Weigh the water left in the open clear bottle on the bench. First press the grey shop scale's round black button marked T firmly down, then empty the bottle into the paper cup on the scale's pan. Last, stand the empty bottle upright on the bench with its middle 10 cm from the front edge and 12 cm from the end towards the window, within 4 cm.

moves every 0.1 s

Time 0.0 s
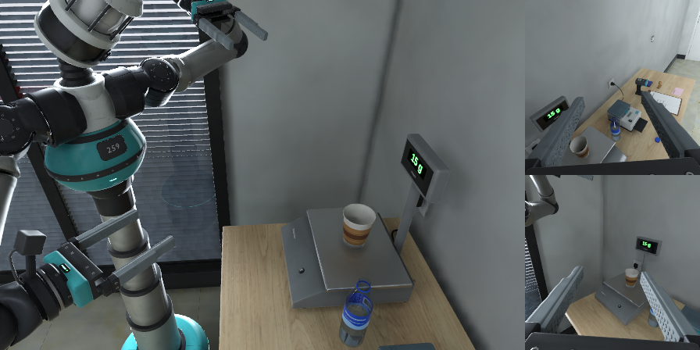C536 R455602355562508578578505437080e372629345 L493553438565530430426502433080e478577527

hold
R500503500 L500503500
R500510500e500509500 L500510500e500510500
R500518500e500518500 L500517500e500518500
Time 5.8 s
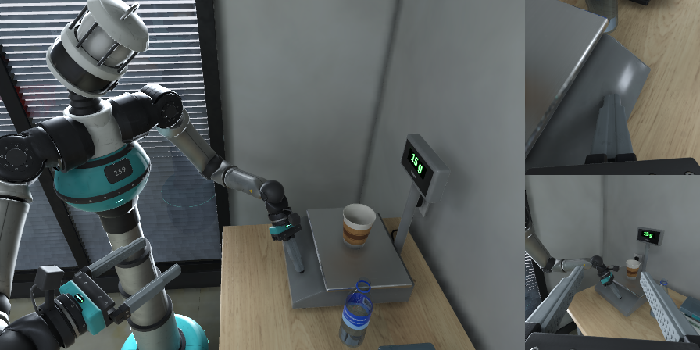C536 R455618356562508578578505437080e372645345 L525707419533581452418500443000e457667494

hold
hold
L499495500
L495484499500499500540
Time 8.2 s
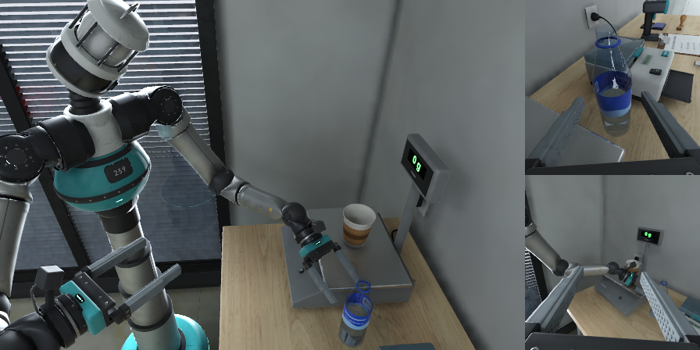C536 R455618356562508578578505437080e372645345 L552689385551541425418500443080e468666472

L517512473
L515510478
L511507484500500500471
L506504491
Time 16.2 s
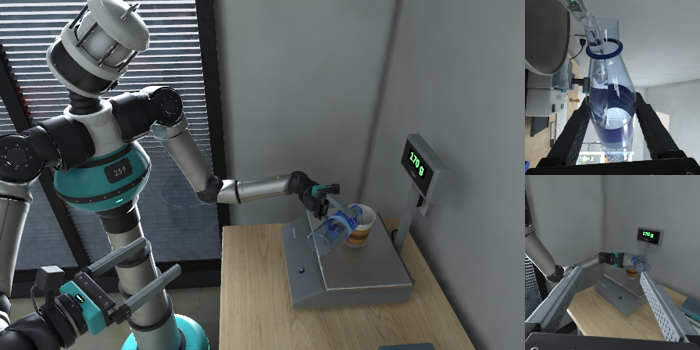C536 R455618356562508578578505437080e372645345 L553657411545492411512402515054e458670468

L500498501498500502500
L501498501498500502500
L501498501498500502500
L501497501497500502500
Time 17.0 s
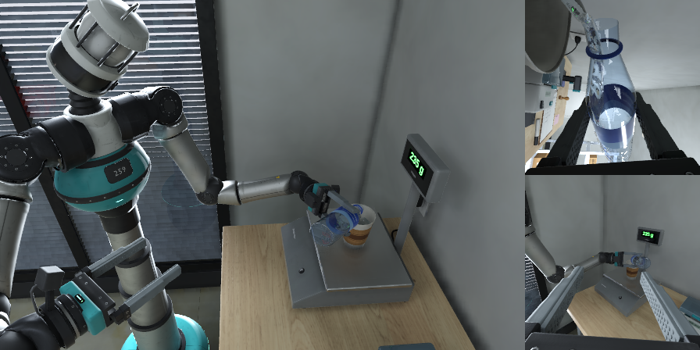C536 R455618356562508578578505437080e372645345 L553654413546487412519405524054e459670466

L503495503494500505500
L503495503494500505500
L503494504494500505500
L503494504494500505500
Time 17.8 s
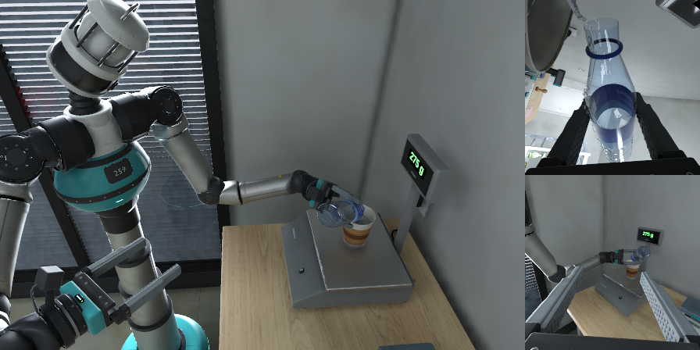C536 R455618356562508578578505437080e372645345 L556650415548479415532414539054e460670465

hold
hold
hold
hold
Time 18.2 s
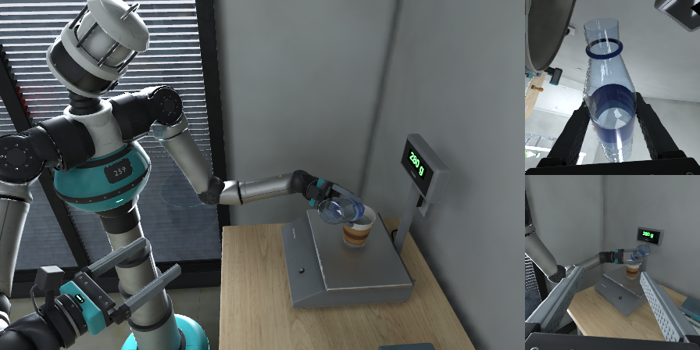C536 R455618356562508578578505437080e372645345 L556649416548478415533415541054e460669465

hold
hold
hold
L498502498503500498500
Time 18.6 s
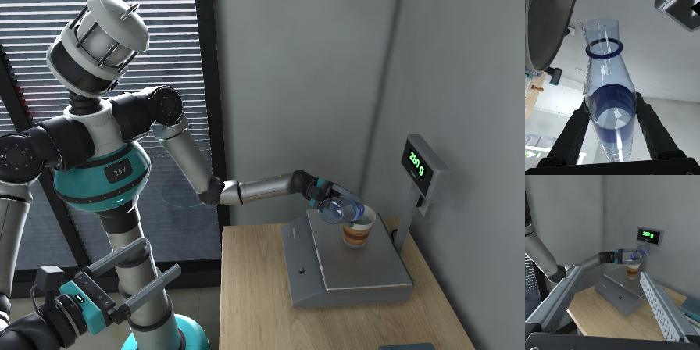C536 R455618356562508578578505437080e372645345 L556649416548478415533415541054e460669465

L497505496506500495500
L495509494509500492500
L494512492512500490500
L494513493514500489500e497501502
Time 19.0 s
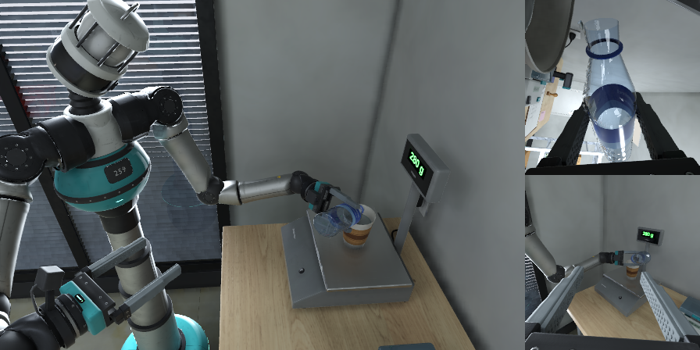C536 R455618356562508578578505437080e372645345 L554653413547485413523407529054e459670466

L494514493515500488500
L495514494515500488500
L496513495515500488500
L497510497515500488500
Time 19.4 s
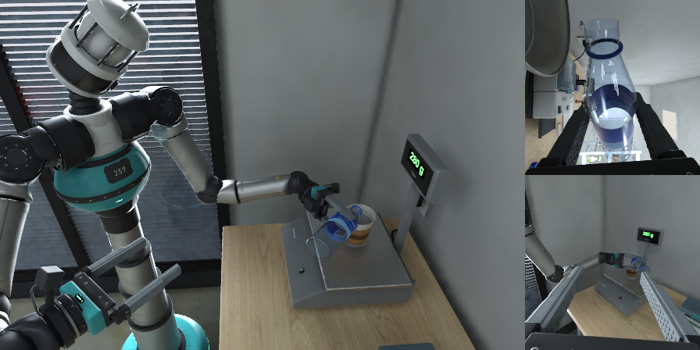C536 R455618356562508578578505437080e372645345 L552659411545496411505400507054e458670468

L498506498515500488500
L499502499515500488500
L499499501514500488500e502500506
L495500503514501488500
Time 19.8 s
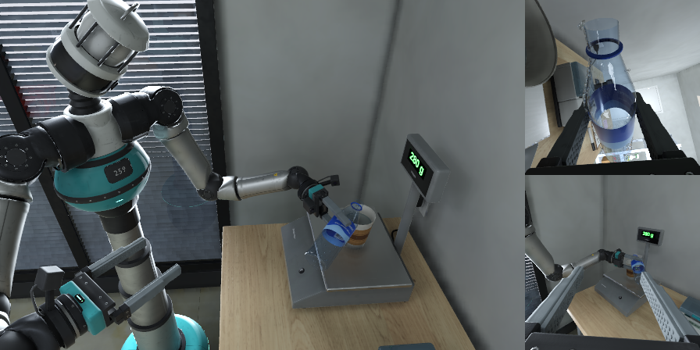C536 R455618356562508578578505437080e372645345 L551660410545508411487402484054e459670472

L490501506513502487500
L483503511512504486500
L477505514511506486500
L474507517511506486500
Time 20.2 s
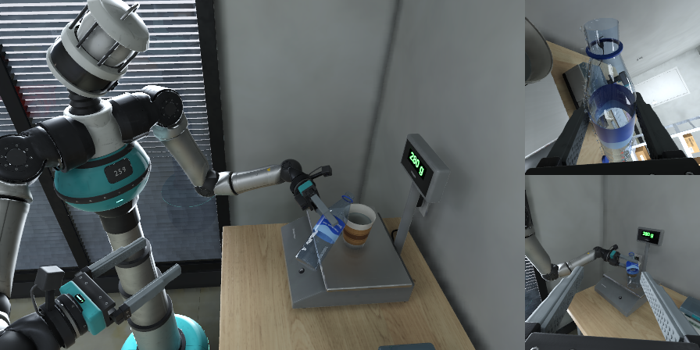C536 R455618356562508578578505438080e372645345 L544662415543516411466412468054e455672479

L472508519510506486500
L471508519510507486500e478502519
L472508519510507486500
L472508518510507486500
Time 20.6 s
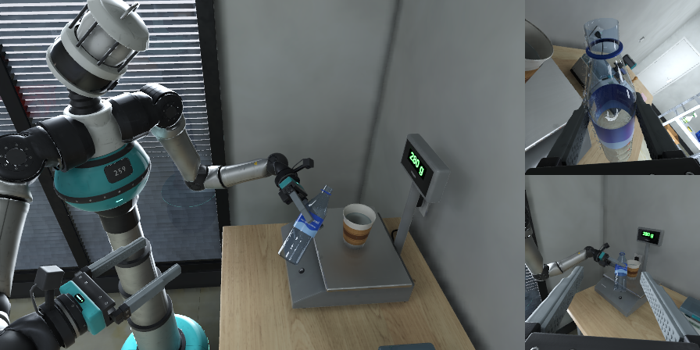C536 R455618356562508578578505438080e372645345 L532665423539521410445428459054e445673488

L471508519510507485500
L471508520511507485500
L471508519511507486500
L471508519510507486500
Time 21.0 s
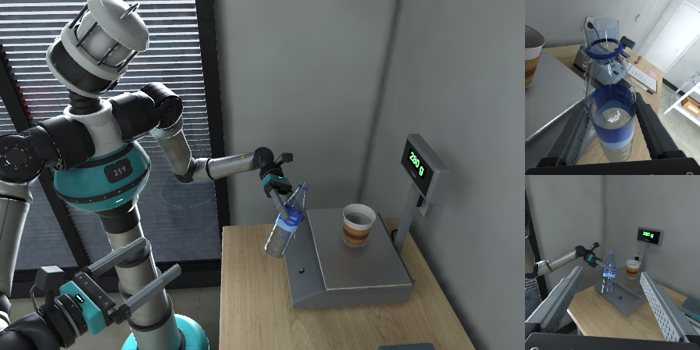C536 R455618356562508578578505438080e372645345 L519669431535528411426450455054e434671498

L472509519510507486500e473496513
L472509519510507486500
L472509519510507486500
L471509520511507486500
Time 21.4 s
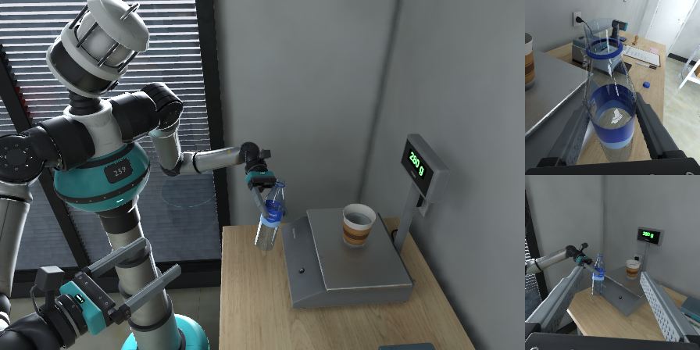C536 R455618356562508578578505438080e372645345 L507673440533534412413474458054e422669504

L472511519511507486500
L475521517509506487500
L480531514507505489500
L488536509505503494500
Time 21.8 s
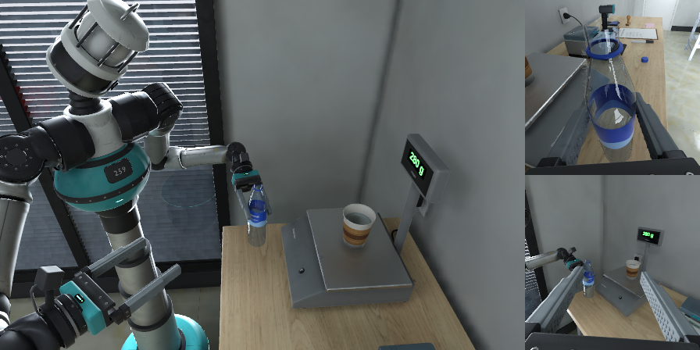C536 R455618356562508578578505438080e372645345 L496682448532539414407497464054e409664506

L495534503
L499526501
L500517500
L500509500
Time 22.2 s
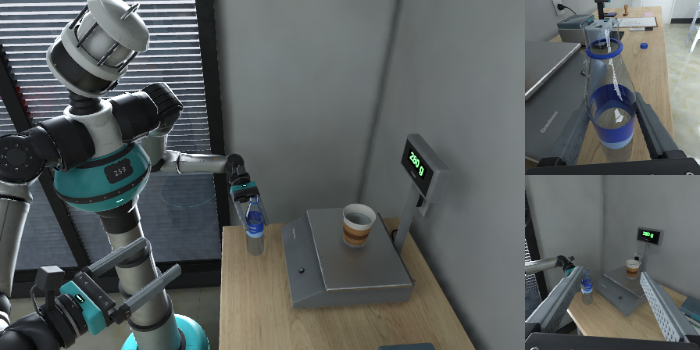C536 R455618356562508578578505437080e372645345 L494693448532540414406499465054e408665503

hold
hold
hold
hold
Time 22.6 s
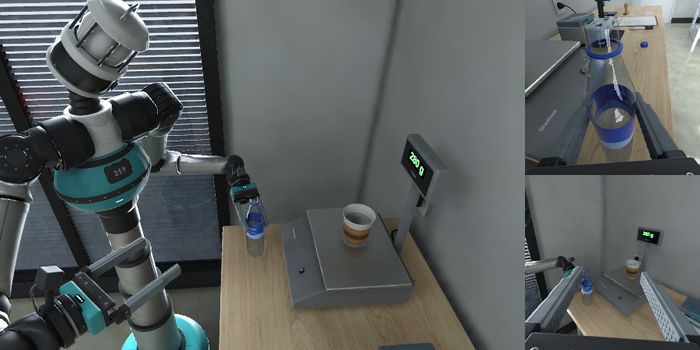C536 R455618356562508578578505437080e372645345 L494694448532541414406499465054e408665503

hold
hold
hold
L500501500500500499526
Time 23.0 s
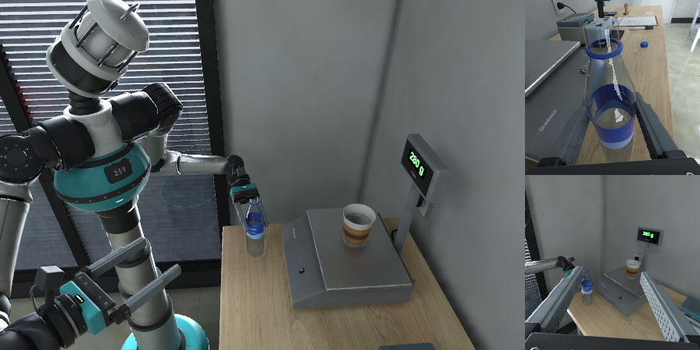C536 R455618356562508578578505437080e372645345 L494694448532541414406499465054e408665503

hold
L500500500500500500500
hold
hold
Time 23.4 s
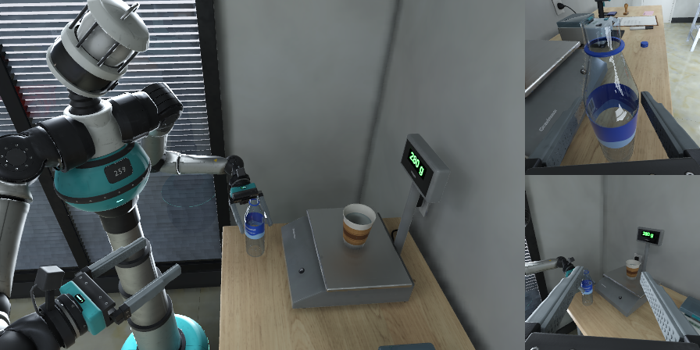C536 R455618356562508578578505437080e372645345 L494694448532540414406500465080e407665503

hold
L499499502
L497497509e497498501
L494493517e494495504
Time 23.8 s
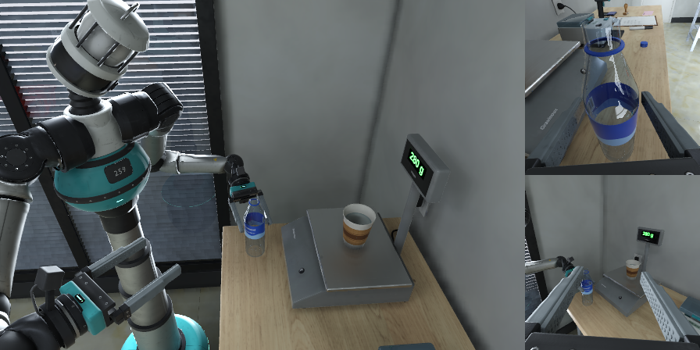C536 R455618355562508578578505437080e372645345 L494693450532541414406500465080e407665503

L491490525
L488487530
L487483533502500501500
L488479532503500501500
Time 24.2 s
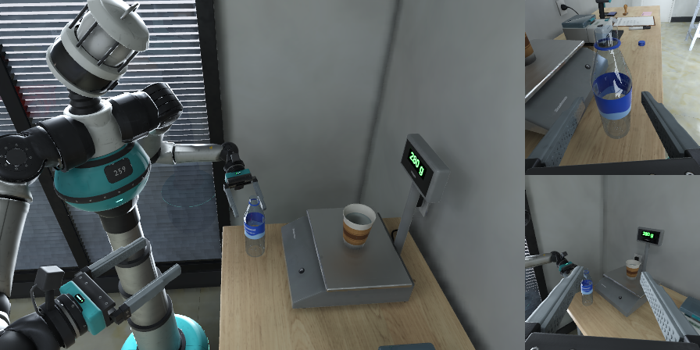C536 R455618356562508578578505437080e372645345 L489688463532542415407500464080e402659509

L490475528505500501500
L492475524506500502500
L494480517504500502500
L496486511502500501500
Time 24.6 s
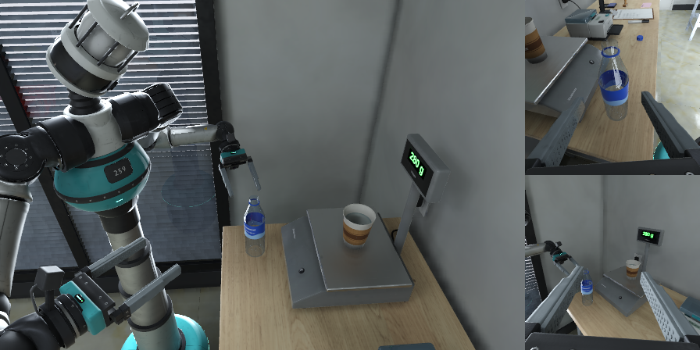C536 R455618356562508578578505438080e372645345 L485677473531549418407500464080e399652517

hold
hold
L500500500500500500500
hold
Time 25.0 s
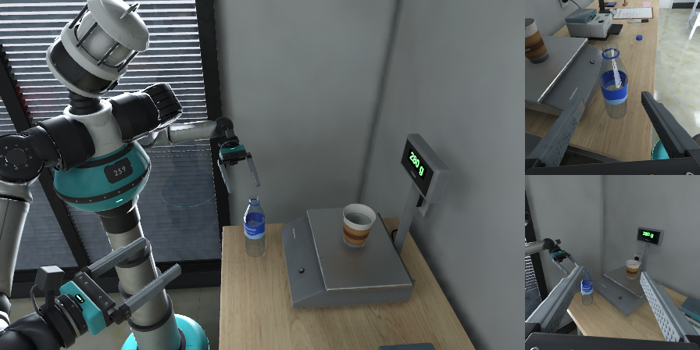C536 R455618356562508578578505437080e372645345 L485676475531550419407500464080e399651518

hold
hold
hold
hold
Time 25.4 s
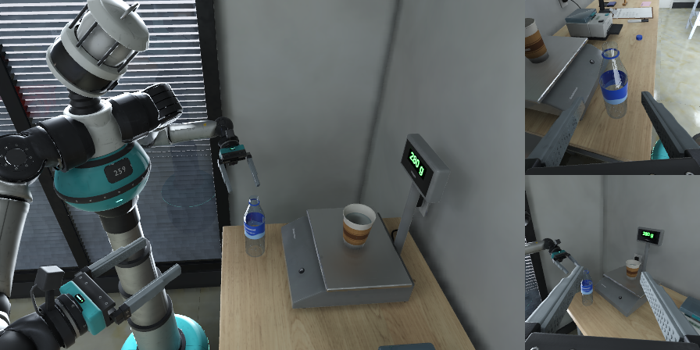C536 R455618356562508578578505437080e372645345 L484676475531550419407500464080e399651518

hold
hold
hold
hold
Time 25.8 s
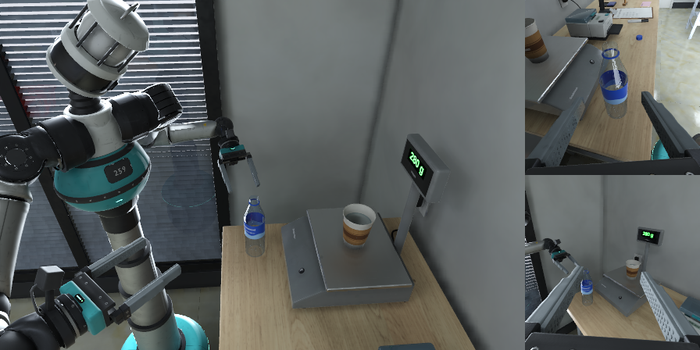C536 R455618356562508578578505437080e372645345 L484676475531550419407500464080e399651518

hold
hold
hold
hold
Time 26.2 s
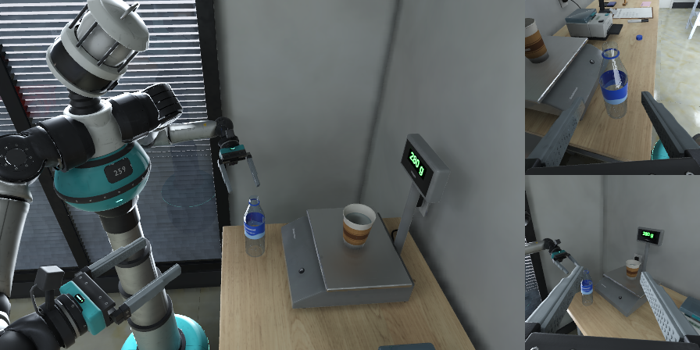C536 R455618356562508578578505437080e372645345 L484676475531550419407500464080e399651518

done
